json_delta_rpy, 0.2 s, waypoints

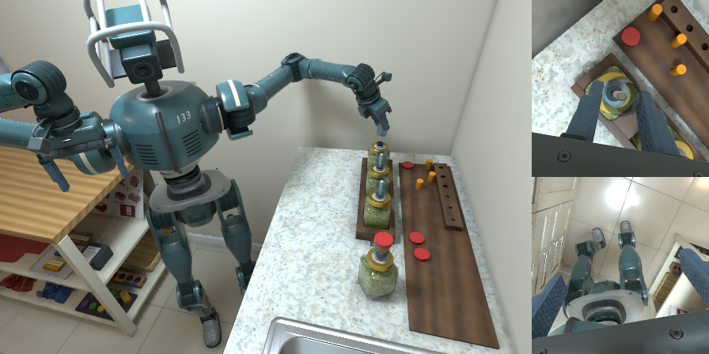R 320 -147 396, 0 0 -100, 0 -100 0, 110. L 142 680 219, -3 47 -88, 100 6 0, 33. Base. Camera 937 93 761, -77 16 -61, 29 95 -11

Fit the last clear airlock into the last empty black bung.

{"right": {"position": {"x": 0.1, "y": 0.0, "z": -0.1}}, "left": {"position": {"x": -0.7, "y": -0.2, "z": -1.6}, "rotation": {"roll": 0.1, "pitch": -0.1, "yaw": 0.4}, "grip": 0.20}, "base": {"forward": 0.1, "left": 0.0, "turn_left": 0.0}}
